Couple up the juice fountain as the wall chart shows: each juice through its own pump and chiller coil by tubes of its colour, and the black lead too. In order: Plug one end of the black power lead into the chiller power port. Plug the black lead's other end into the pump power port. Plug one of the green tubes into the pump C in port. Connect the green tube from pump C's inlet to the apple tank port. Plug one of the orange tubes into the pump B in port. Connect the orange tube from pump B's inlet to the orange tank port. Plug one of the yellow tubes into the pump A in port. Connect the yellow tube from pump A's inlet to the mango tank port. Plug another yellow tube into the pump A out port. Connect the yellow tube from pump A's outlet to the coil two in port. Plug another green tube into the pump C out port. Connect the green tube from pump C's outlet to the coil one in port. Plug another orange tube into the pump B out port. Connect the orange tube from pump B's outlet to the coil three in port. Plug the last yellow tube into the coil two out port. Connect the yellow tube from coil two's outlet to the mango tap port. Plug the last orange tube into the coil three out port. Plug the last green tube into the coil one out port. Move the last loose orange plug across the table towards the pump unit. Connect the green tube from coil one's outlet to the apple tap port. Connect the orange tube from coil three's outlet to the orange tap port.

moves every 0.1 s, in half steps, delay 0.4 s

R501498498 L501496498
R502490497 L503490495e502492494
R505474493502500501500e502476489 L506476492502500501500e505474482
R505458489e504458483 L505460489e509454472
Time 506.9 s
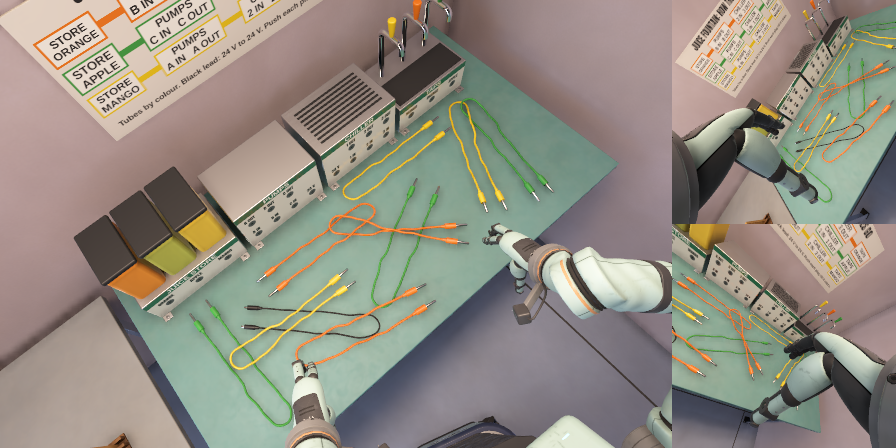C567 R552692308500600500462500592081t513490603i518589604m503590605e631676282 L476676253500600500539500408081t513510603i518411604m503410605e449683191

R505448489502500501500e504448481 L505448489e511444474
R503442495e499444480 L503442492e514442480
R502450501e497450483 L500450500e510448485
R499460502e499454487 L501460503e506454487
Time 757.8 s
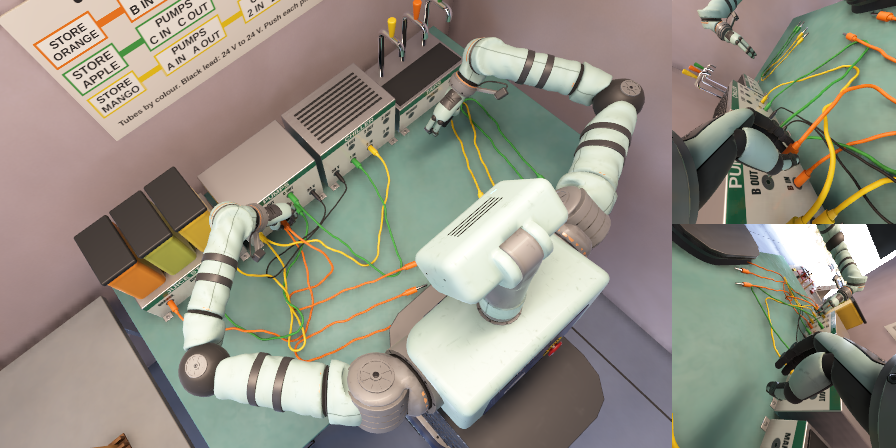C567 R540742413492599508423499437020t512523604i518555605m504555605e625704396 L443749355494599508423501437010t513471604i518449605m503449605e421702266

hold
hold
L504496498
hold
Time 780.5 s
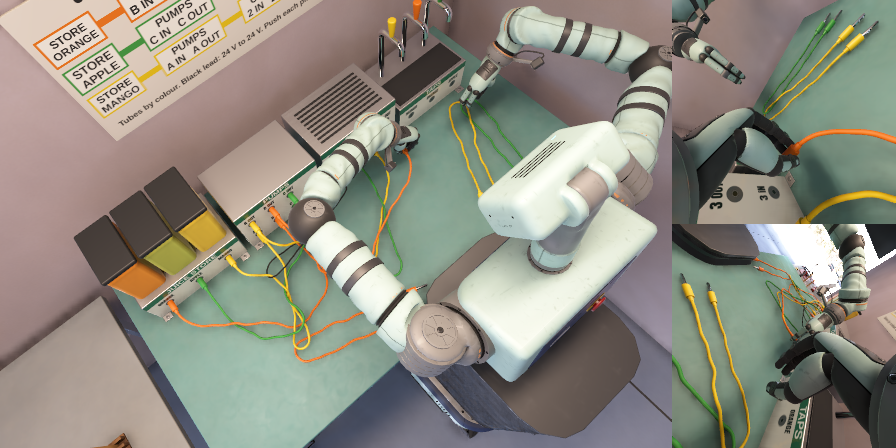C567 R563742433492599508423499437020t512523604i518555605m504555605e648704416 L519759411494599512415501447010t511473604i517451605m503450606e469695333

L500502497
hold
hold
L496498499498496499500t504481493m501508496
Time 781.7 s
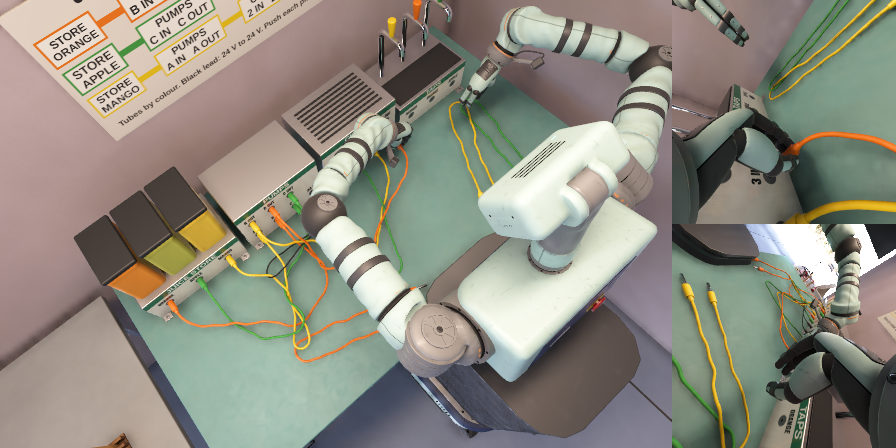C567 R563742432491599508423499437020t512523604i518555605m504555605e648704416 L515766418493599510425501434010t512473604i517451605m504450606e473700336

hold
L495498503
L492496506
L491496508
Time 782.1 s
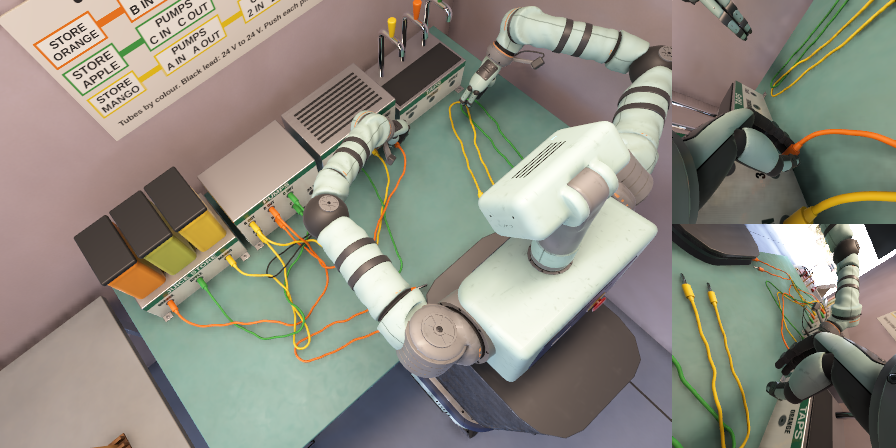C567 R563742432491599508423498437020t512523604i518555605m504555605e648704416 L514766420492599510425501434010t512473604i517451605m504450606e474701337

L491498508
L493498505
hold
hold
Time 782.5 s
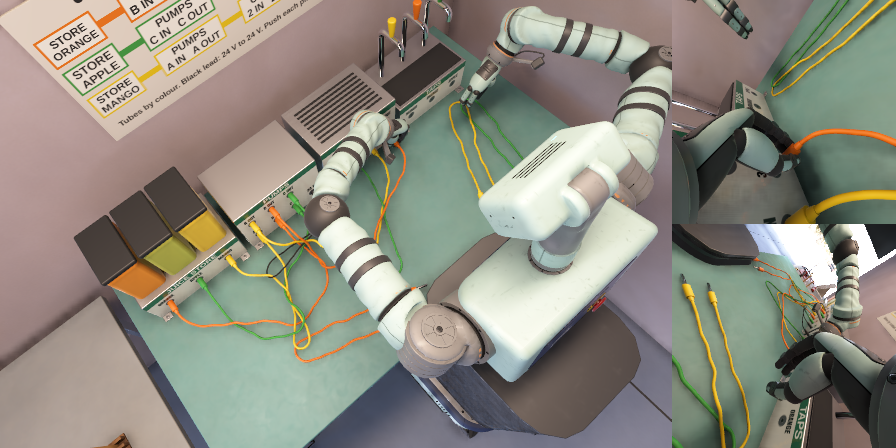C567 R563742432491599508423499437020t512523604i518555605m504555605e648704416 L513766421493599510425501434010t513473604i517451605m504450606e474702337

hold
L497498500t501485495i500508497m500506498
L498498499t500495499i500503499m500502499
Lt500501500i500499500m500499500
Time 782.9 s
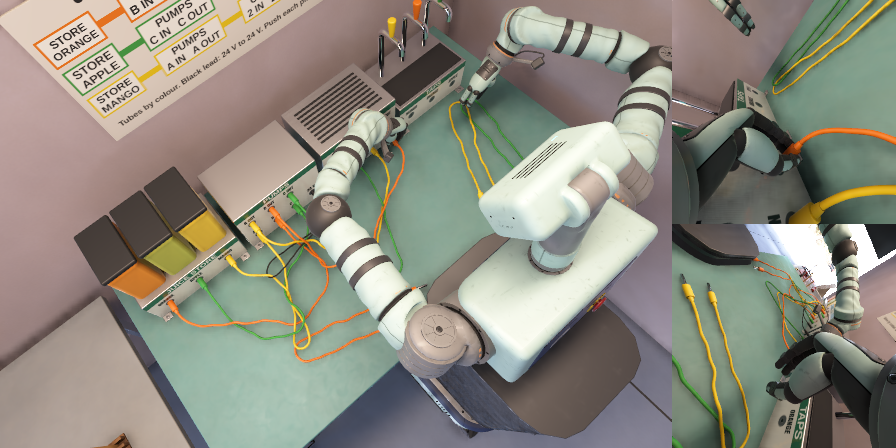C567 R563742432491599508423499437020t512523604i518555605m504555605e648704416 L512766422493599510425501434010t513473604i517451605m504451605e475703337

Lt500501500i500499500m500499500
Lt500501500i500498500m500498500
Lt500502500i500497500m500497500
L505496491500502500500t500504500i500495500m500495500e500492500
L511496483500504500500i500495500
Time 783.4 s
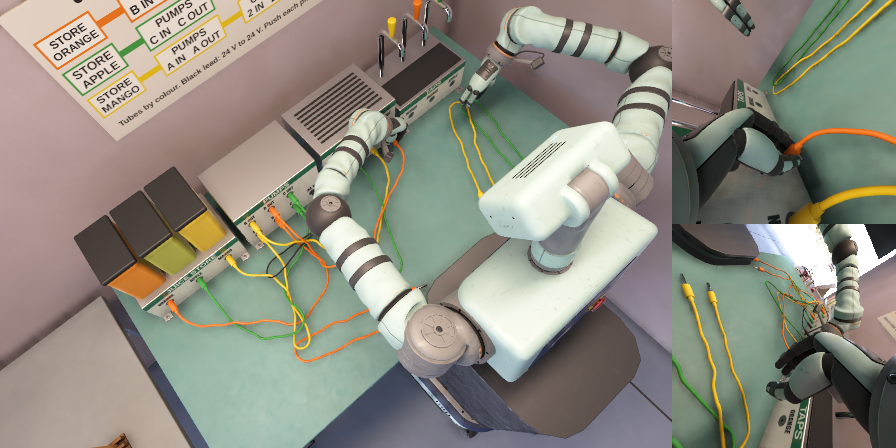C567 R563742432491599508423498437020t512523604i518555605m504555605e648704416 L512766422492599510425501434012t513475605i517451605m504450606e475703337

L513496482500506500500t500501500m499497500
L511496483500506500500
L506496489t500499500
hold
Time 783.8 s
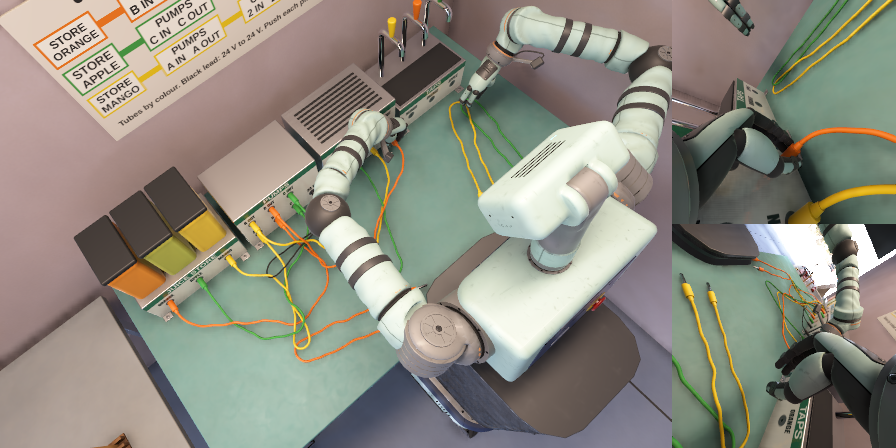C567 R563742433491599508423498437020t512523604i518555605m504555605e648704416 L512766422492599510425501434018t513477605i517447605m504447606e475702337

hold
Lt499496500i500502500m500504500
L498496496t499494500i500505500m500506500
Lt500494500m500506500
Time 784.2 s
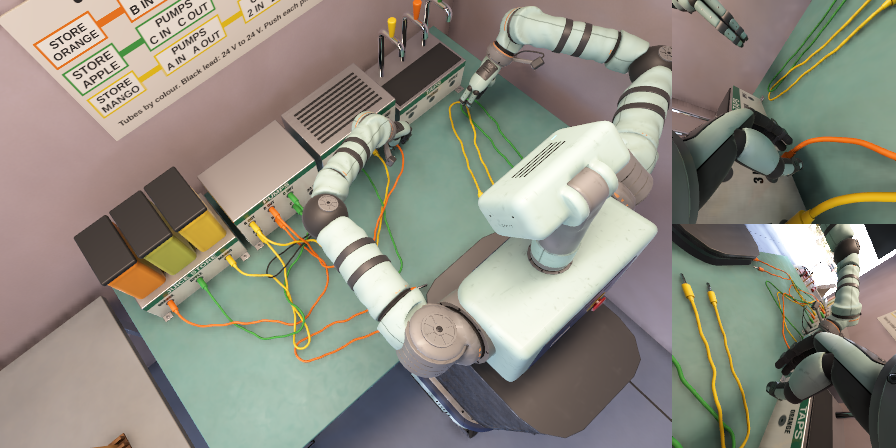C567 R563742433491599508423498437020t512523604i518555605m504555605e648704416 L515766419493599510423501437022t513479605i517444605m503444606e474701337

Lt500494500i500505500m500506500
Lt500494500i500505500m500506500
Lt500499499i500505500m500501499
Li500505500
Li500506500
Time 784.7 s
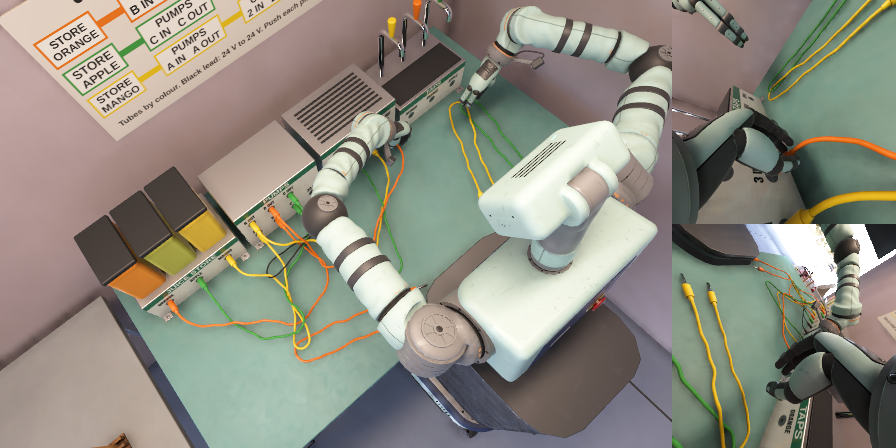C567 R563742433491599508423498437020t512523604i518555605m504555605e648704416 L515766419493599510423501437013t513473605i517448605m503449606e473701336

L499496502t500497499i500503500m500502499
L496496505t502481494i499510495m500507497
L492498506501502498500t504467483i499519488m501512494
L490498509t505458473i498526482m501515492
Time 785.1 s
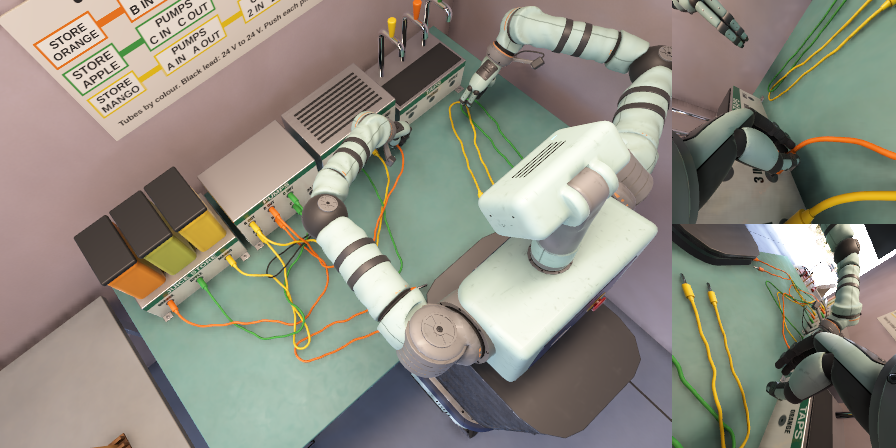C567 R563742433491599508423498437020t512523604i518555605m504555605e648704416 L515766419493599510423501437008t513472605i517453606m503450606e473701336

L486496514i499526483
L484496516t504461475
L482496519t503461474i498525484
L481496520i498526484m499515493
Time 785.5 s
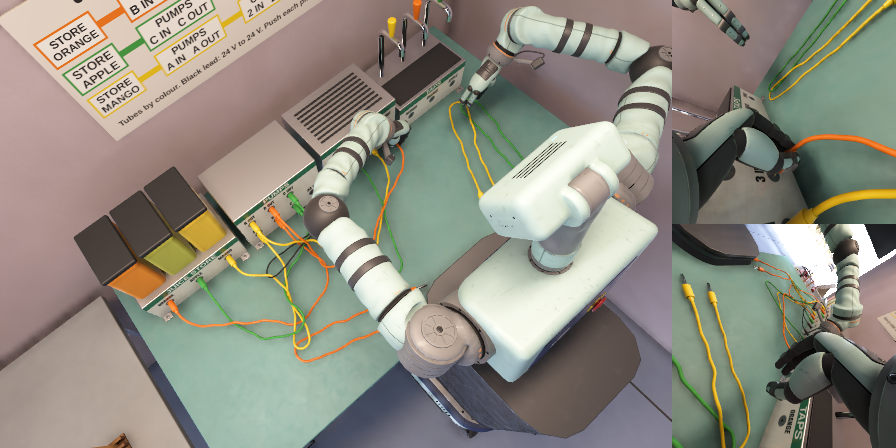C567 R563742432491599508423499437020t512523604i518555605m504555605e648704416 L514766419493599510422501437004t515470604i517455605m503451605e474702337

hold
L482494516502496501500
hold
hold
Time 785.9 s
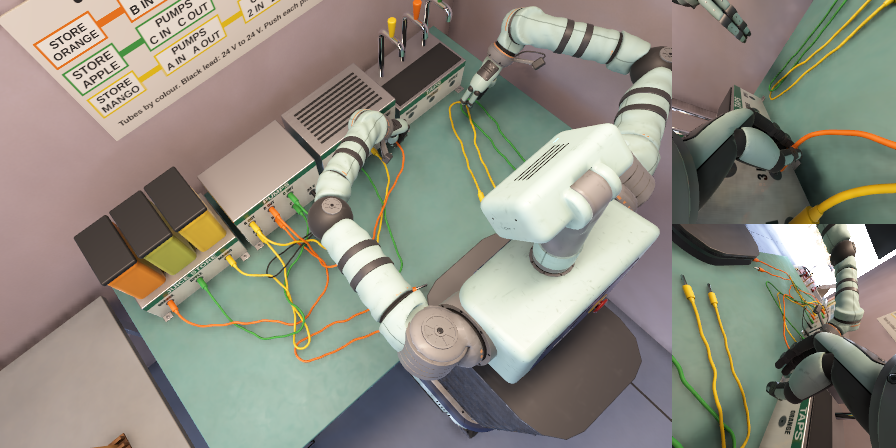C567 R563741432491599508423499437020t512523604i518555605m504555605e648704416 L514766421494599510421501438003t520469604i518455605m505452604e475704338

L488496508t500464478i497523486m496513493
L493496502t497479490i498510494m496507496
L494496501t493500499i500495499m496497499
Lt492508501i500489501m498492501
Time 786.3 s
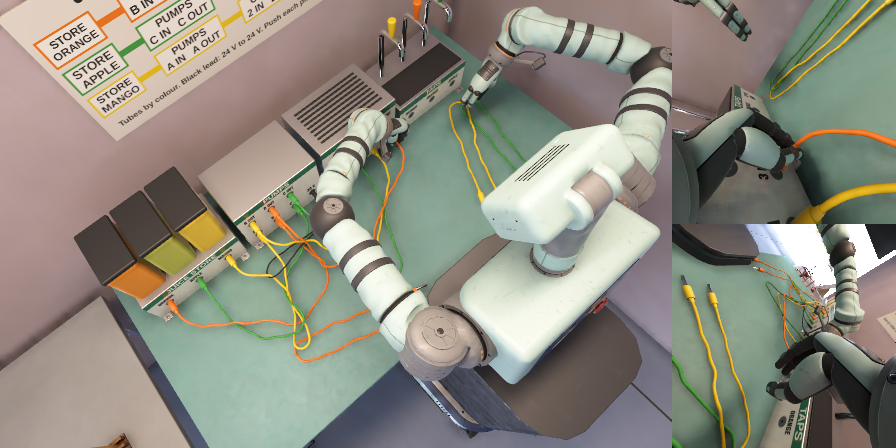C567 R563741432491599508423499437020t512523604i518555605m504555605e648704416 L513766421494599510421501438003t521469604i519455605m508452605e476705338

Lt492510501i500488501m499492501
Lt490509500i499491501m498494501
L504496495t493505499i499497500m499498500
L509494489t499500500i500501500
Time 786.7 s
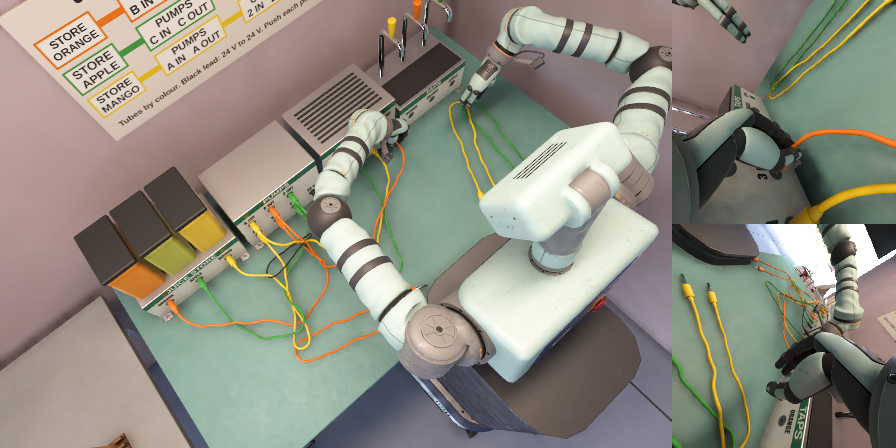C567 R563742432491599508423499437020t512523604i518555605m504555605e648704416 L513766421494599510422501438004t520469604i518454605m506451605e475704337

L510494488t502498500
L509496486i500501500
hold
hold
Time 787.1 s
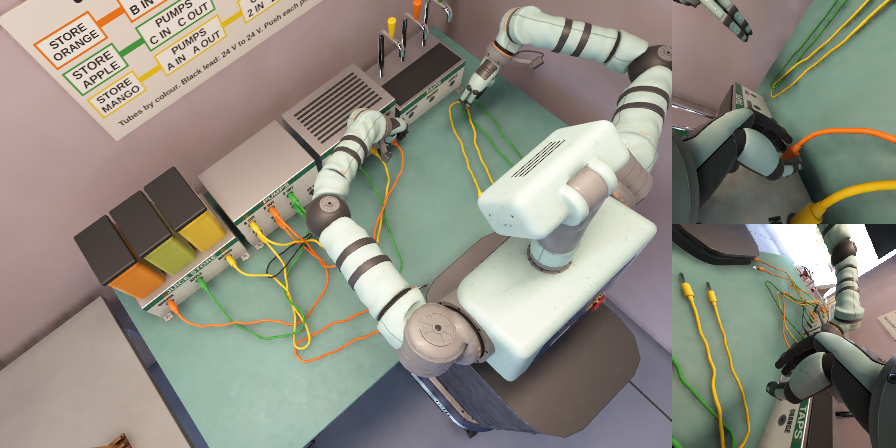C567 R563742433491599508423498437020t512523604i518555605m504555605e648704416 L513766421493599510422501437025t511480604i518442605m503443605e475703337

hold
L501498496t500496500i500505500m500505500
L499498494
Lt500496500i500506500m500505500
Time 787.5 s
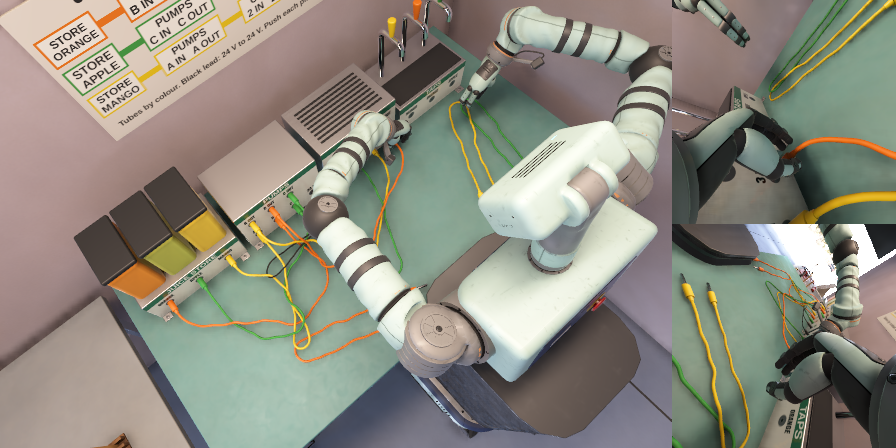C567 R563742433491599508423498437020t512523604i518555605m504555605e648704416 L515766419493599510422501437022t512478604i518444605m504443605e474702337

Lt500496500i500506500m500505500
Li500506500m500505500
Lt500501500i500506500m500505500
Li500506500m500501500
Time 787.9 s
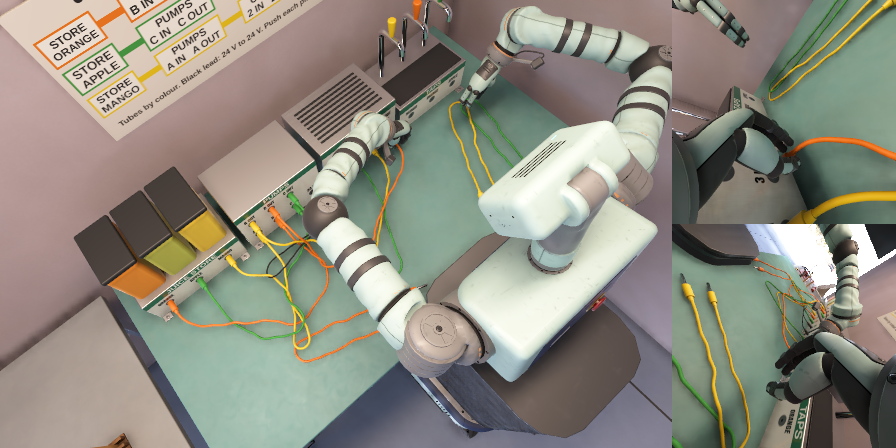C567 R563742433491599508423498437020t512523604i518555605m504555605e648704416 L515766419493599510422501437015t513475604i518448605m504447605e474702336

L498498499t501484494i499510495m500505497
L496498502t504469486i498519489m500510494
L492496506t506459475i498526482m501515491
L492494506i498525483m501515492
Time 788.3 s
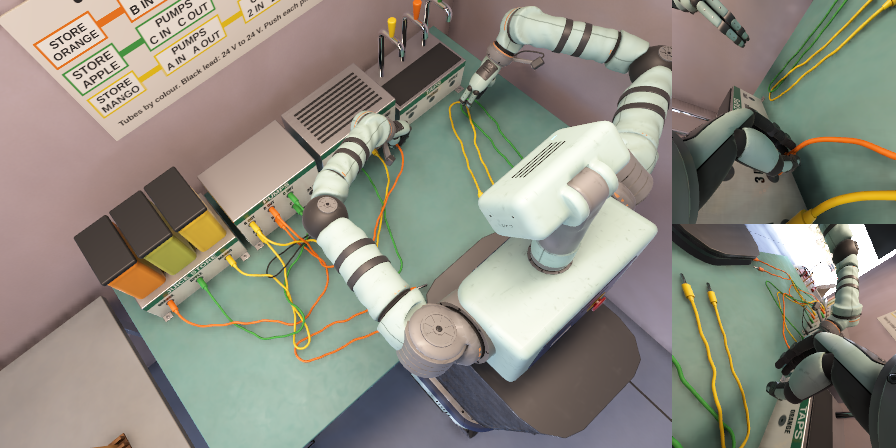C567 R563742433491599508423498437020t512523604i518555605m504555605e648704416 L515766419493599510422501437008t513474605i518454606m504452606e473702336

L492494504
L492494506i498526483
Lt505461475
hold
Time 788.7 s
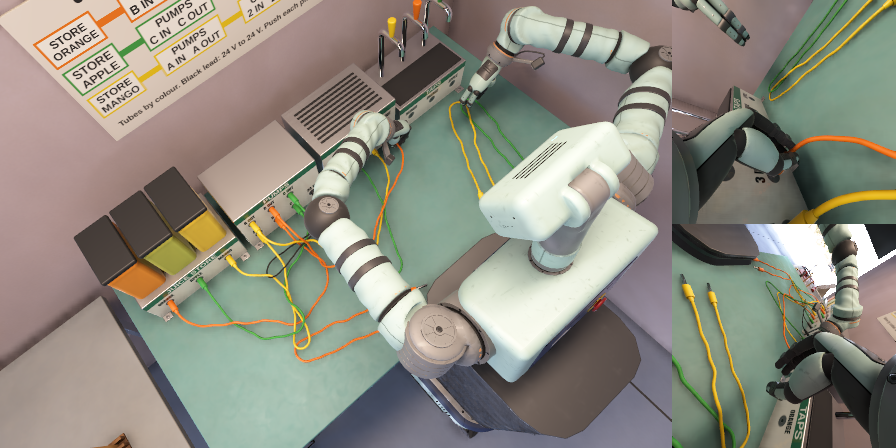C567 R563742432491599508423499437020t512523604i518555605m504555605e648704416 L514766420494599510422501437003t514470604i518457605m502452605e474703337

L494496508
L494498508
L491498505
hold
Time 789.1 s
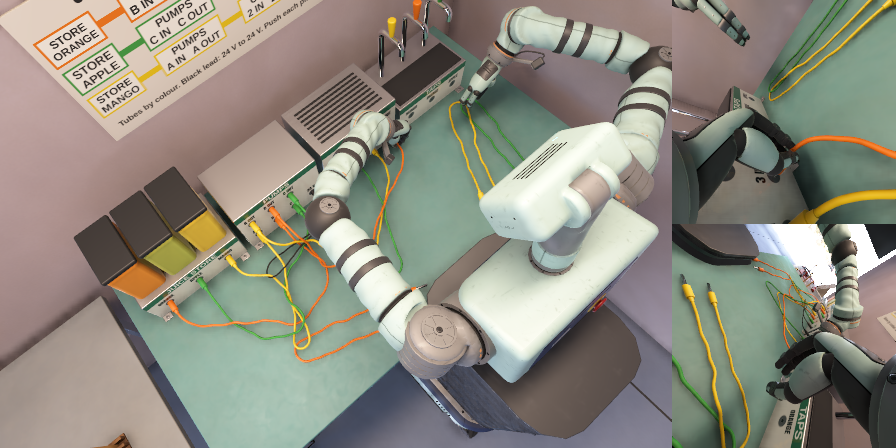C567 R563742432491599508423499437020t512523604i518555605m504555605e648704416 L514766420494599510422501437003t514470603i518456605m502453605e474703337

L488496505
hold
hold
L489494507
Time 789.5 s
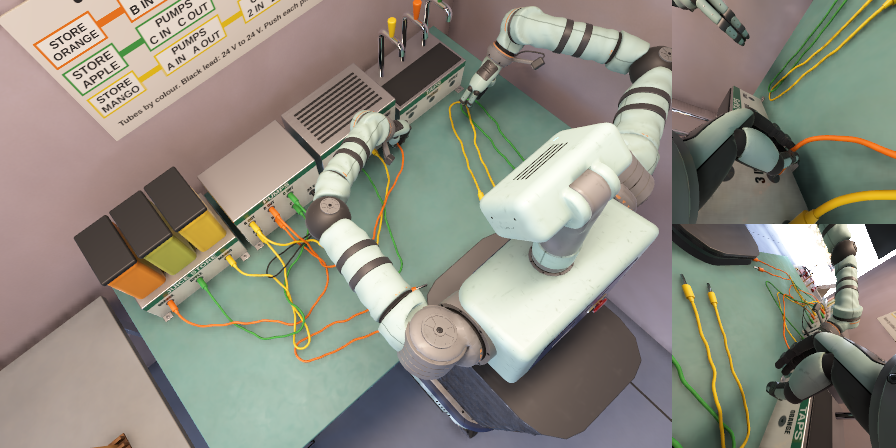C567 R563741432491599508423499437020t512523604i518555605m504555605e648704416 L514766420494599510422501438003t514470604i518456605m502453605e474703337

L489492507
hold
hold
hold
L490496509
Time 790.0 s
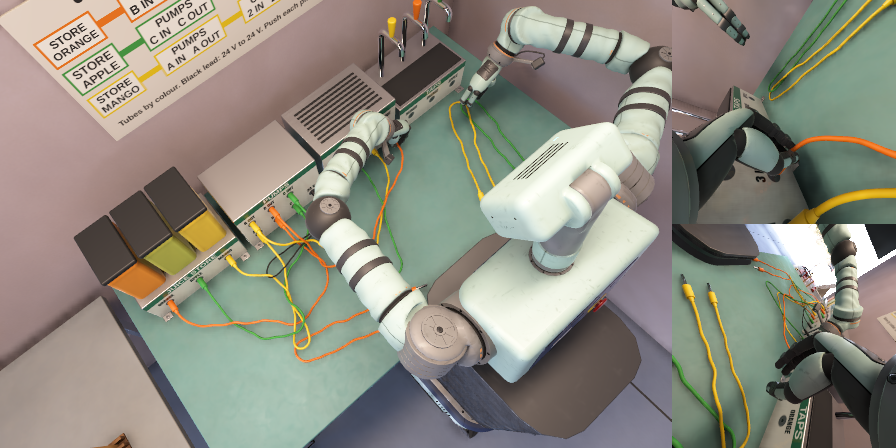C567 R563742432491599508423498437020t512523604i518555605m504555605e648704416 L514766420493599510422501438003t514470604i518456605m502453605e474703337

L486496514
L482496516
L482496519e511500509
hold
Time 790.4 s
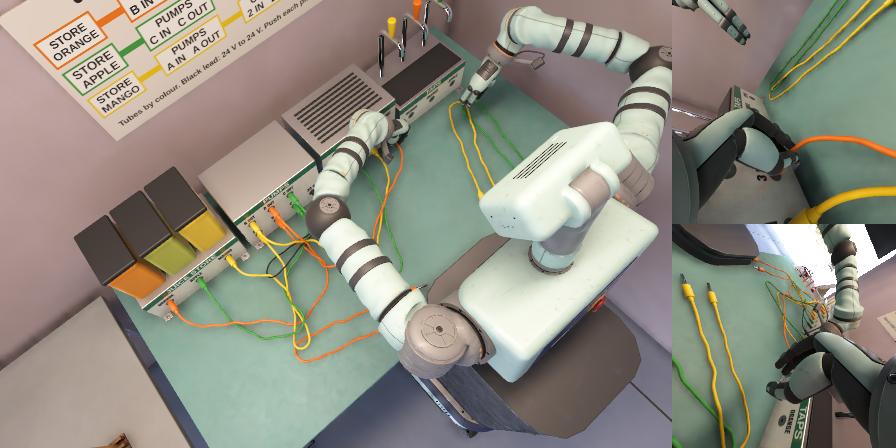C567 R563742432491599508423498437020t512523604i518555605m504555605e648704416 L514766420493599510422501438003t514470604i518456605m502453605e474703337

L485494511
hold
hold
L489494507t503461476m502515493
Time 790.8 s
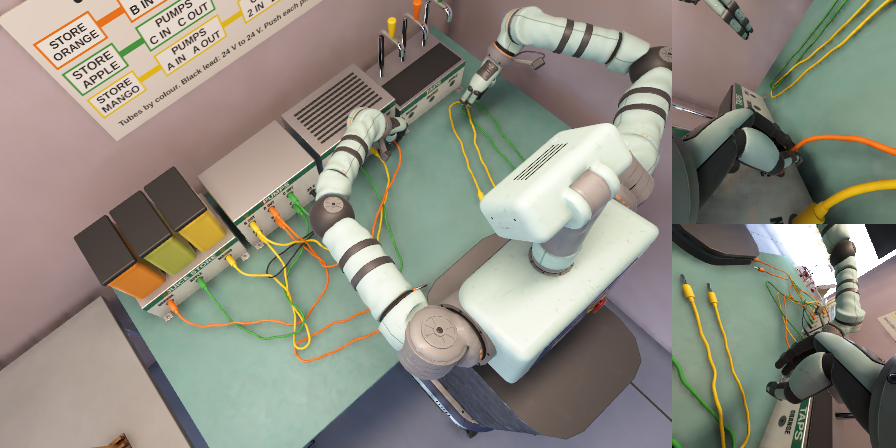C567 R563741432491599508423499437020t512523604i518555605m504555605e648705416 L513766422494599510422501438003t515470604i518456605m502453605e476704338

L492496504t501469484i498519490m502511495
Lt498489496i500502497m500500498
Lt497505500i500490500m499493500
Lt496507500i499488500m500492500
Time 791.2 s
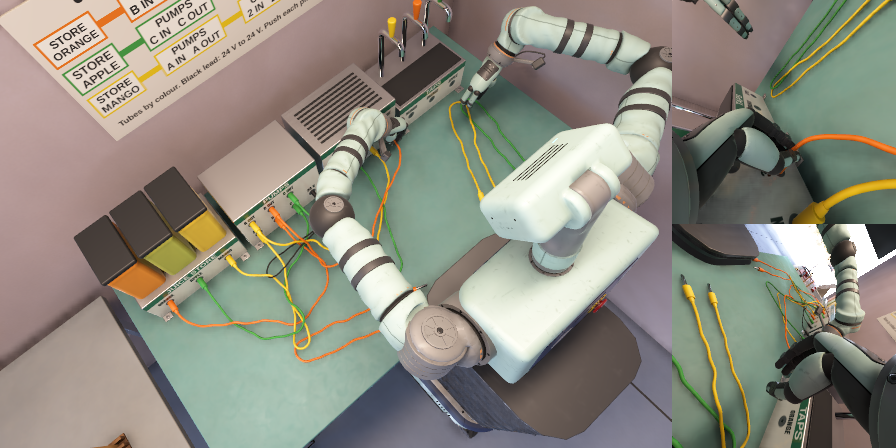C567 R563741432491599508423499437020t512523604i518555605m504555605e648705416 L513766422494599510422501438003t516470604i518456605m502453605e476704338

L495492503t495508501i500489501m500493501
L498484499498500499500t495506501i500495501m500497501
L502472494t496503500i500500501
L518466481496506499500t499500500i500501500m500501500
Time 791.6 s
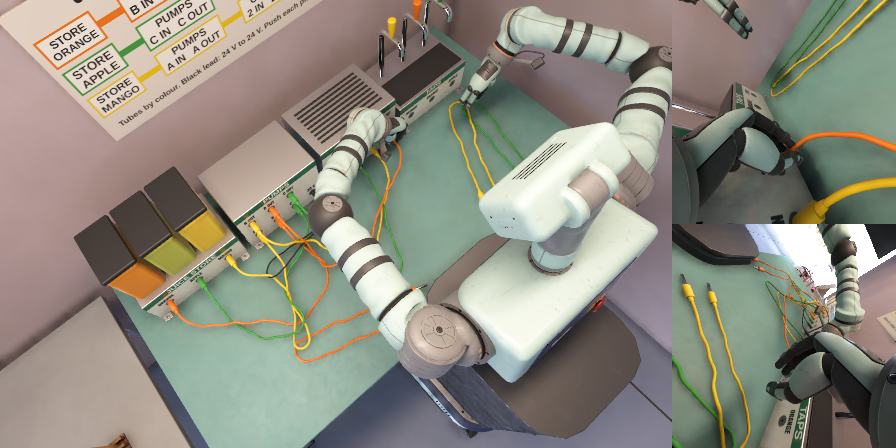C567 R563742432491599508423499437020t512523604i518555605m504555605e648705416 L512766422493599511422501437007t516471604i518453604m503450605e476704338

L537466465496510499500t501498500
L557482451497514497500
L570500444498518499500
L577508442498520499500e504484501
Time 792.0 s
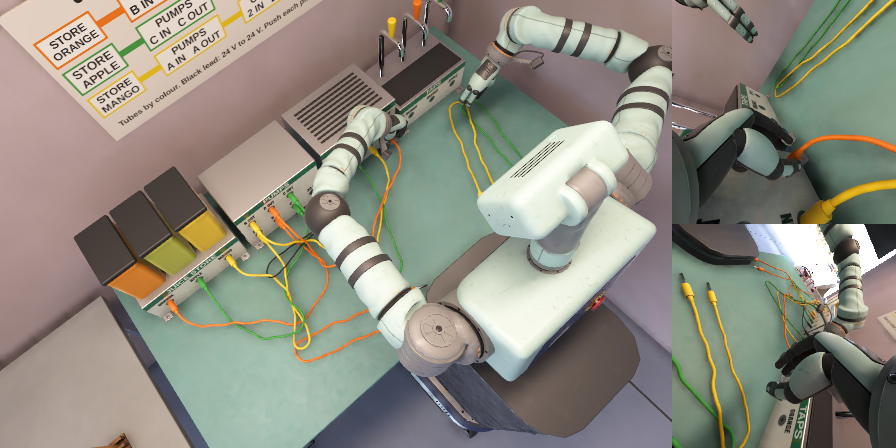C567 R563742433491599508423498437020t512523604i518555605m504555605e648704416 L513763422492599511422501437023t511479604i518444606m504444606e475701338

L578508440498520499500
L578508440498520499500
L577508439498520499500
L577508439498520499500e521488515
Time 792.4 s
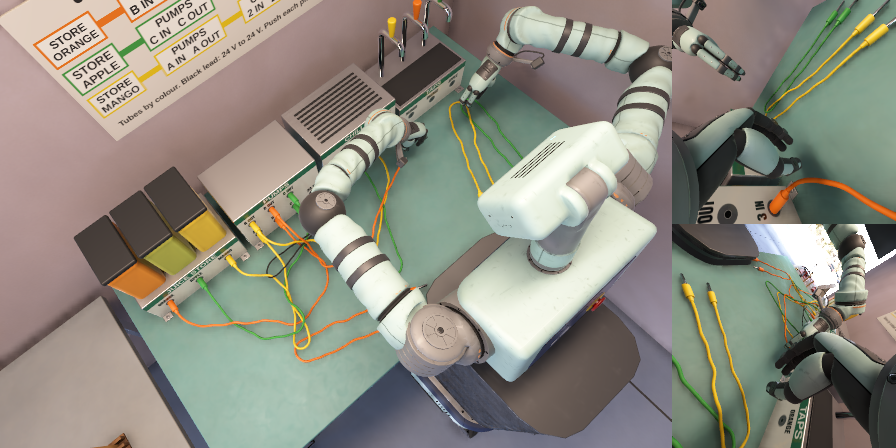C567 R563742432491599508423498437020t512523604i518555605m504555605e648704416 L524761413494599511417501445020t512477605i518444605m504445606e473696336

L575508441498518499500e527486517
L577506442498518499500e532490518
L577506442498520499500e536492519
L568508447498518499500
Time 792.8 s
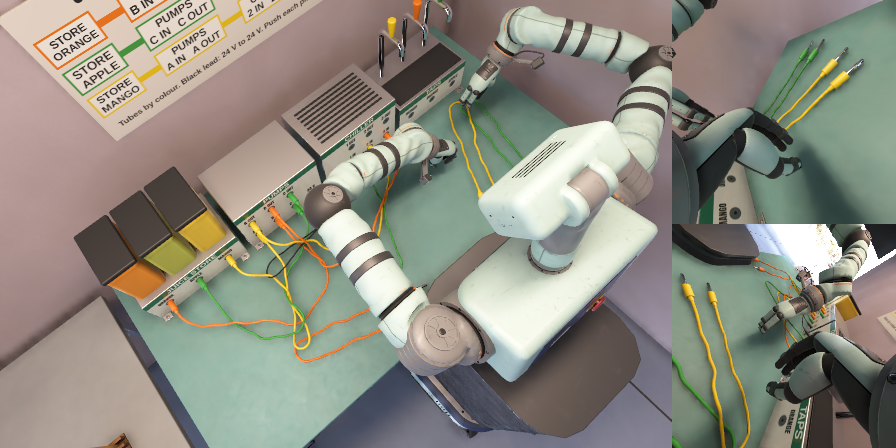C567 R563742433491599508423498437020t512523604i518555605m504555605e648704416 L543763399496599511409501460020t512477605i518444605m504445606e476693338

L556506455498514499500
L540502468498510499500
L525500479498506499500
L510498488
